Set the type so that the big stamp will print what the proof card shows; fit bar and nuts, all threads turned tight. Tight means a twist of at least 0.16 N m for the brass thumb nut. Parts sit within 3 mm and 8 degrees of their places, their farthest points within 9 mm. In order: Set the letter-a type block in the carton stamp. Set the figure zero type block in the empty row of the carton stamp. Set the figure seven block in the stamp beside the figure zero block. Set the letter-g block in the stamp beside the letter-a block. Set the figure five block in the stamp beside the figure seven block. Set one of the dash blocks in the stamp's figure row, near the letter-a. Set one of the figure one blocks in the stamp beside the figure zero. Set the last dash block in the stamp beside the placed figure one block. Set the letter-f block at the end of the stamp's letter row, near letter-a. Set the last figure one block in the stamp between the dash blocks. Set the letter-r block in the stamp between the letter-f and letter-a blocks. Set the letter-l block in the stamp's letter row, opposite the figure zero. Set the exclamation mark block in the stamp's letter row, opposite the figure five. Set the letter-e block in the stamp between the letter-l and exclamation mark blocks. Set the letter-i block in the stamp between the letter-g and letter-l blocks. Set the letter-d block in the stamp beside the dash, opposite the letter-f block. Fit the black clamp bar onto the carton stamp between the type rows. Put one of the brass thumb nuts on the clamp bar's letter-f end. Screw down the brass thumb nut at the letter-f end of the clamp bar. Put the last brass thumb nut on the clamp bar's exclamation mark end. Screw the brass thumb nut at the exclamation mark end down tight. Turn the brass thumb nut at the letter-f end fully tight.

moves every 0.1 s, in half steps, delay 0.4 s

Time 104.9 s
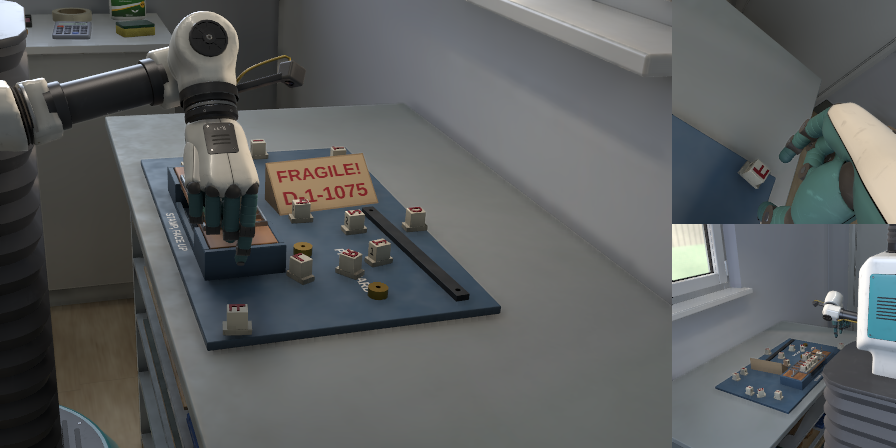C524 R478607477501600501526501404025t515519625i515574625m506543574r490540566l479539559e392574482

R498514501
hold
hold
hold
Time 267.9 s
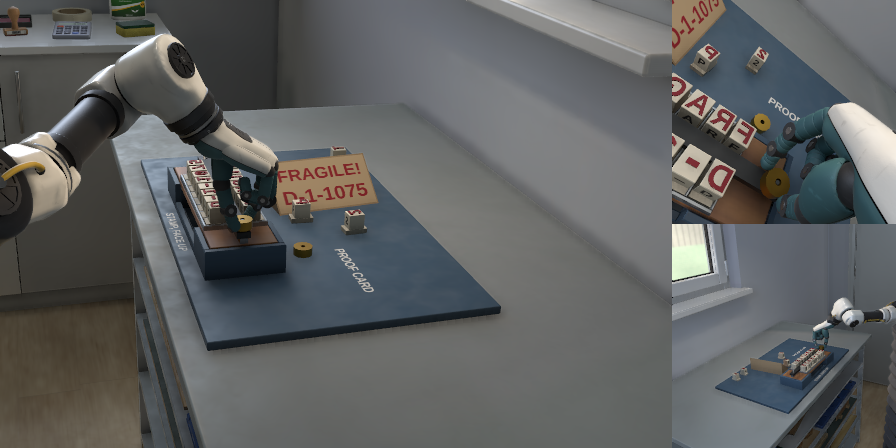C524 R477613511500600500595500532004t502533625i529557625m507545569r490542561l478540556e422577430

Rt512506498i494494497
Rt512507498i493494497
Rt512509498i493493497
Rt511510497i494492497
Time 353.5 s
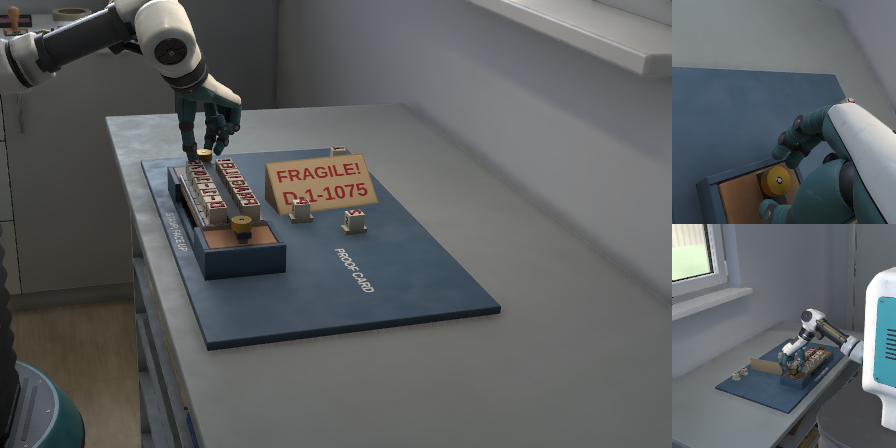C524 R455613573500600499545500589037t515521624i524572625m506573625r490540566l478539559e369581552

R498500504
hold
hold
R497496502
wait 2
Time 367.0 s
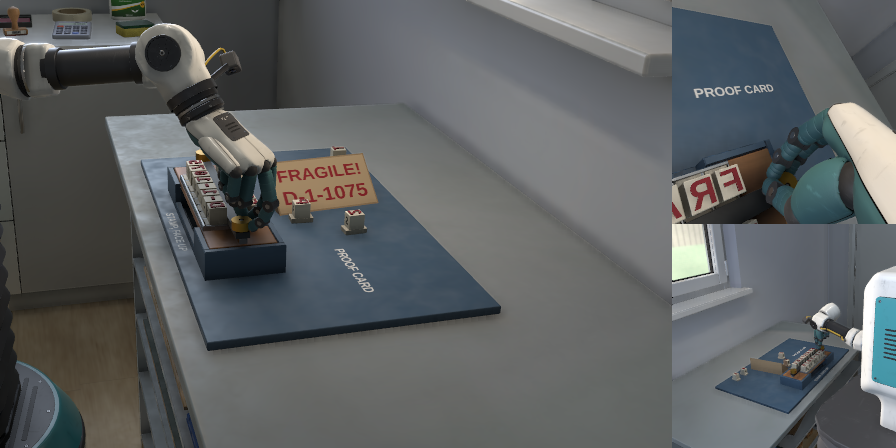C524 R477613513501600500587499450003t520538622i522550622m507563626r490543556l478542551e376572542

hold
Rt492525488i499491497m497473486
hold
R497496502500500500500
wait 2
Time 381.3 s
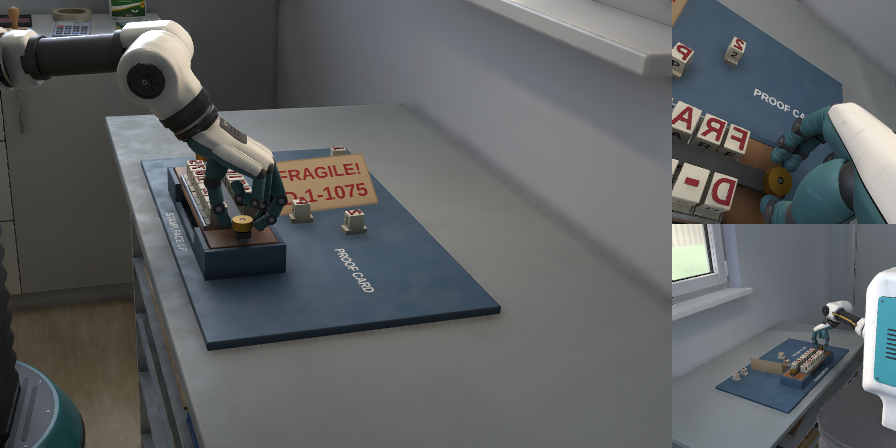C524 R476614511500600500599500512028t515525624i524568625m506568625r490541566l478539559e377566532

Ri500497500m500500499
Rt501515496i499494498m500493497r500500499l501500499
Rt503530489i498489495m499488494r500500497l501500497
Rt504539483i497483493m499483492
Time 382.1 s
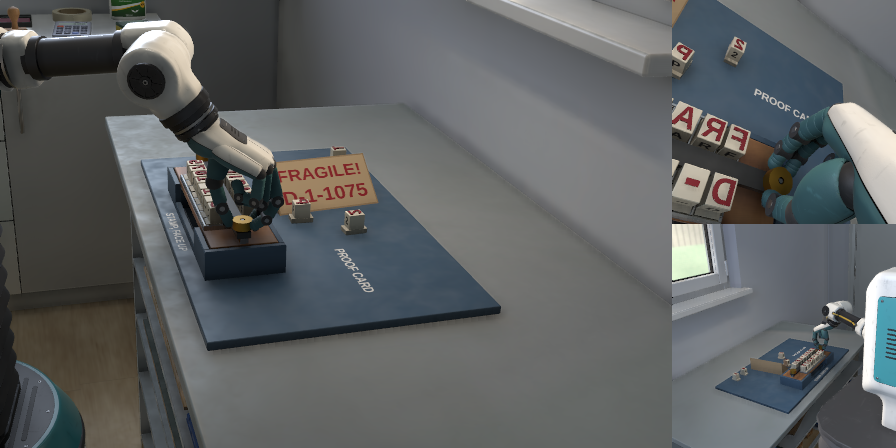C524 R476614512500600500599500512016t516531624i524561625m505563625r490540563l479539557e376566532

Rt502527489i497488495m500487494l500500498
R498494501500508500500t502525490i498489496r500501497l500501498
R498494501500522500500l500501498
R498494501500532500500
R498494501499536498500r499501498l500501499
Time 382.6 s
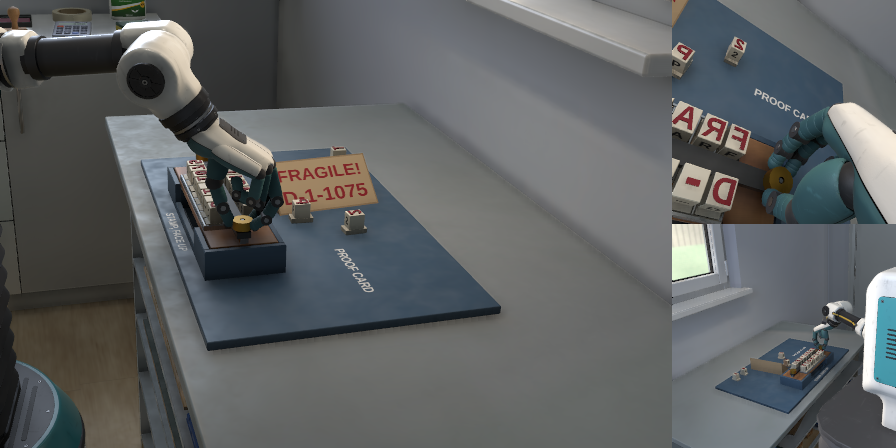C524 R476614512500600500599500512017t516531624i524561625m506563625r490540560l479539554e376566532

R498494501499538498500
R498494501500538500500
R498496501500538500500t503527490i497489496m498485494r500502499l500501499
R497496502498538501500t505530487i497488495m498483492
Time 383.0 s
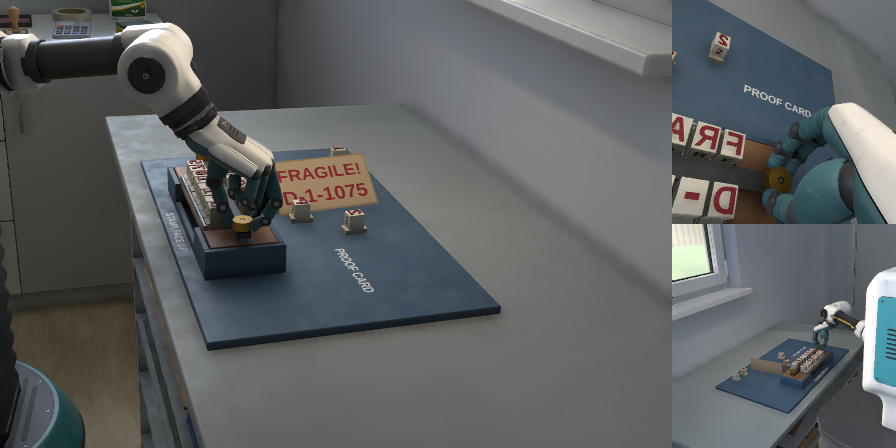C524 R476614511500600501600500497017t516530624i524561625m507563625r490541557l479540552e376568533

R497496500498538501500t507533485i497487495m498480491
R497496500498538501500t509535484i498486495m498479490
R497494500500532500500t510535484i498487495m498478489
Rt511535484i498488495
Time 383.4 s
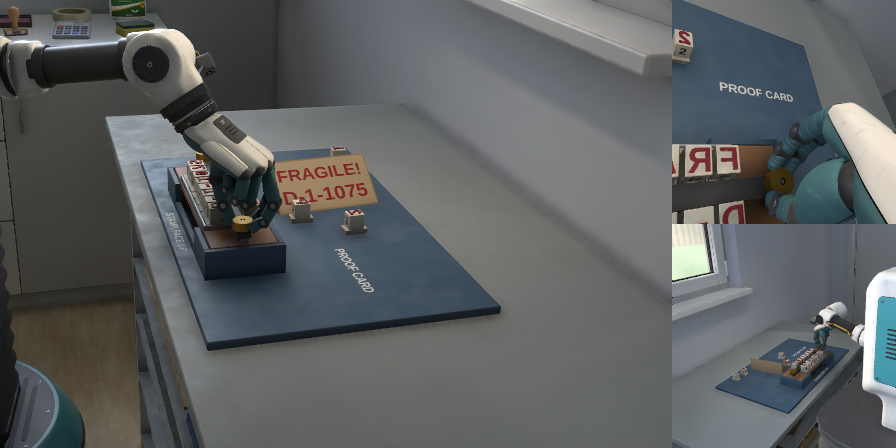C524 R477614512500600501596500471016t512531624i523559624m507565626r490543556l478542551e375571537

R496496498
hold
hold
R496494498t506519494i499494498m501488495
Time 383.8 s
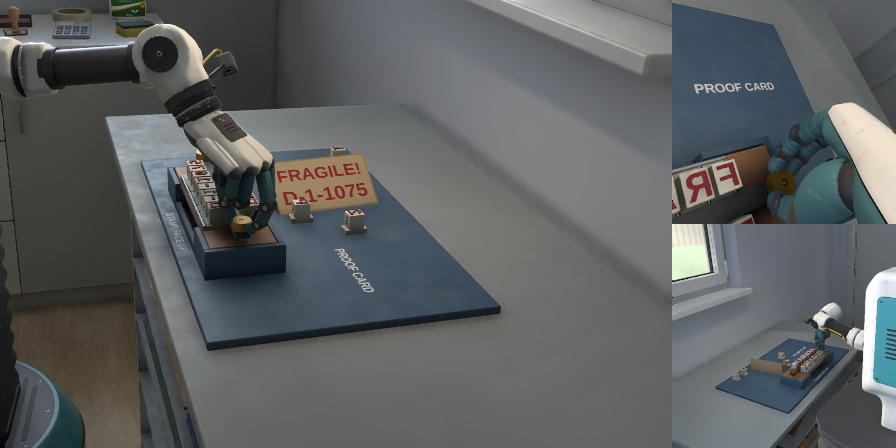C524 R477614512501600500587499451016t511531624i523557624m504565626r490543556l478542551e376572542

Rt500499500i500499500m500499500
Rt500498500i500502500m500502500
Rt500496500i500504500m499505500
Rt501491500i500511500m500510500r500499502l500499501
Rt503491500i500513500m501506499r500496504l501497503
Rt503495500m502502499r500499505l500499504
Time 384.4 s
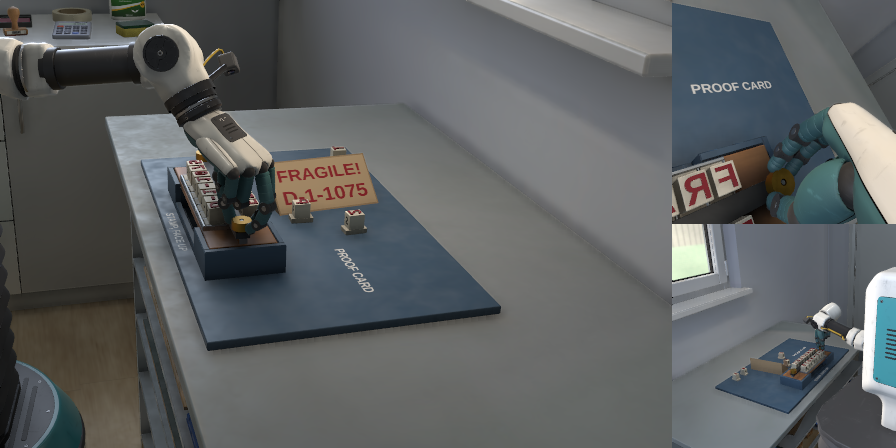C524 R477613512500600500586500450018t511529624i523559625m504566626r490543556l478542551e376572542

Ri500504500m502499499r500499503l500499503
Rt501501501i500500501r500501504l501499506
R497492502r500500504
R497478502t501501500
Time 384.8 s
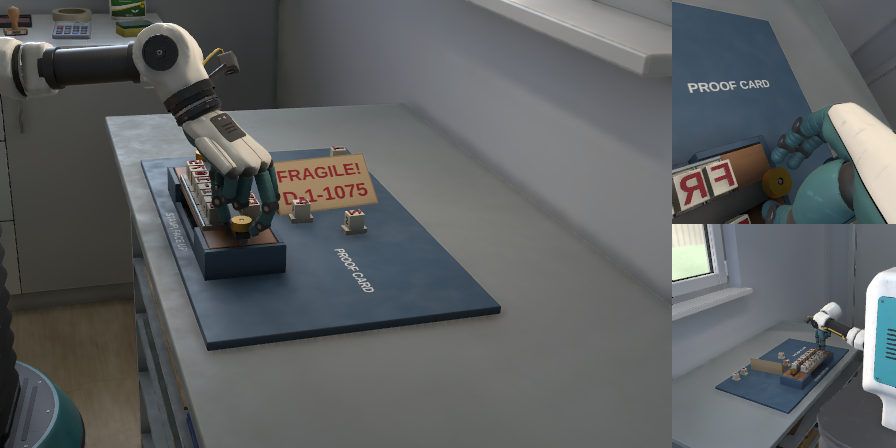C524 R476613511500600500586500450037t513520624i523571625m504574626r490541558l478540553e377572542

R498456501r500500502
R498428501500500503500
R500404503r500499501
R500390503r500499501
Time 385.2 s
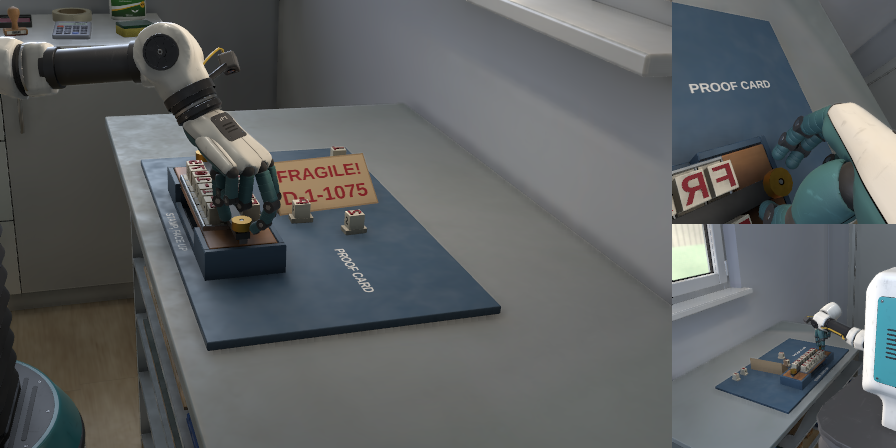C524 R476613511500600500586500450037t514521625i523573626m506573625r490541564l479539559e377572542

R500392503
R498414501
R498440501
R497468502
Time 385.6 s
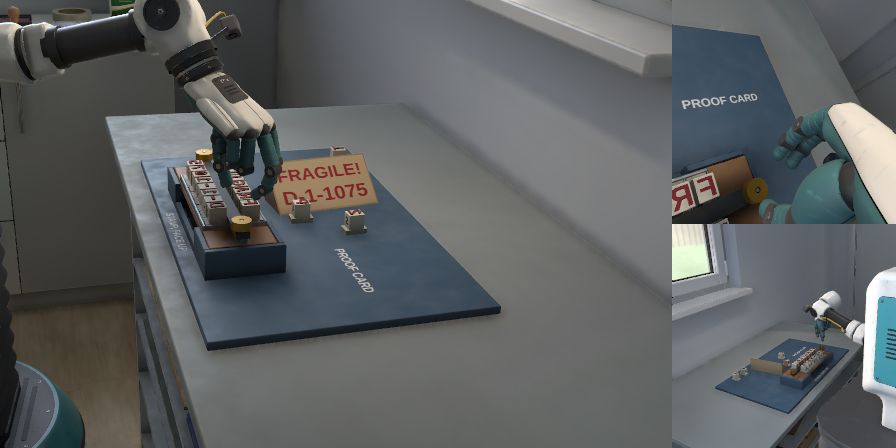C524 R477599512499600500586501450036t515521624i523572626m506573625r490541565l479539559e378569540

hold
hold
hold
hold
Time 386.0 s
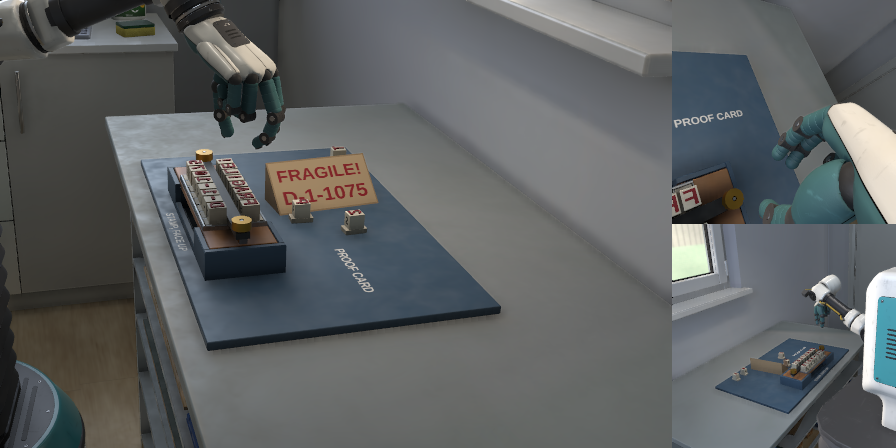C524 R477584512499600500586501450036t515521624i523572626m506573625r490540566l479539559e382564539

hold
R498498501
hold
hold
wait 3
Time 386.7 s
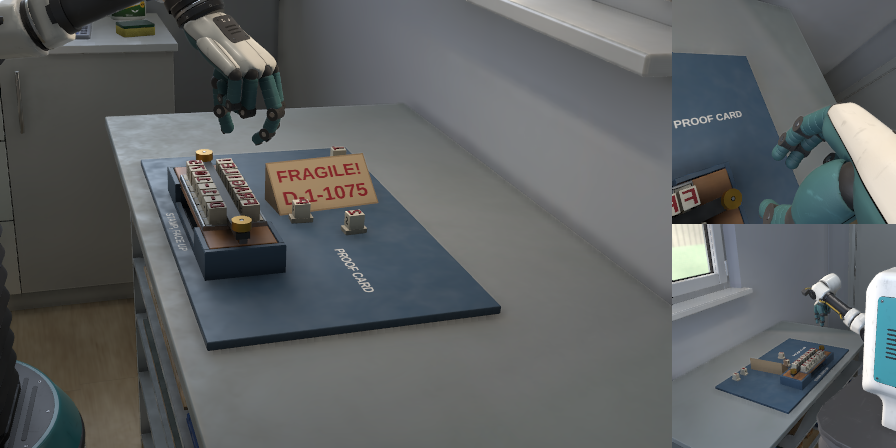C524 R477584512499600500586501450036t515521624i523572626m506573625r490540566l479539559e383564538

hold
hold
hold
hold
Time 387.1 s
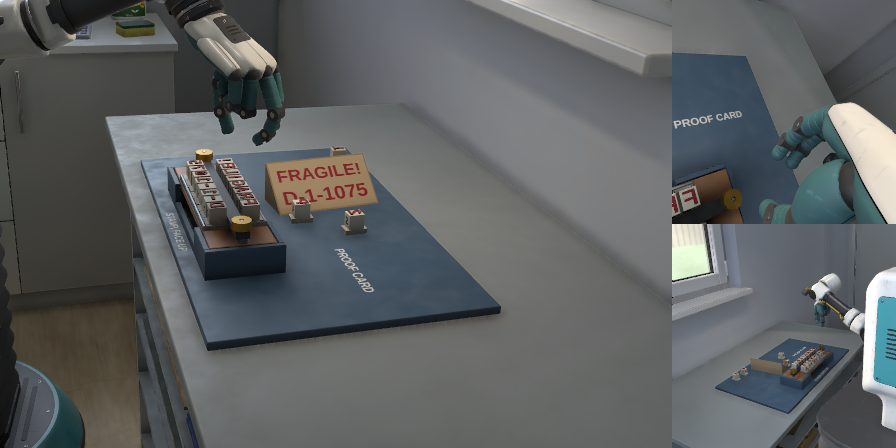C524 R477584512499600500586501450036t515521624i523572626m506573625r490540566l479539559e383564538

hold
hold
hold
hold
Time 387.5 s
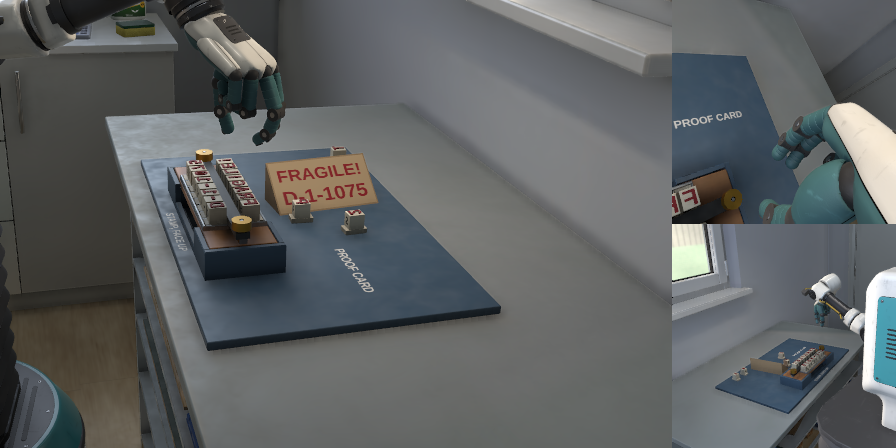C524 R477584512499600500586501450036t515521624i523572626m506573625r490540566l479539559e383564538

done
